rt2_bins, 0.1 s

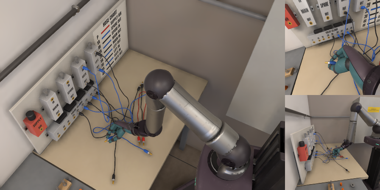R 564 -65 80, 53 54 -66, 71 -70 0, 2, tips 15 34 124, 16 58 126, 7 45 63, -10 43 56, -22 42 51. Base. Camera 245 507 1280, 16 -57 -80, -96 -27 0

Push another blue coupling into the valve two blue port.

0 137 129 128 128 127 113 255 128 129 128 128 127 128 128 128 128 128 128 128 128 128 128 128 128 128
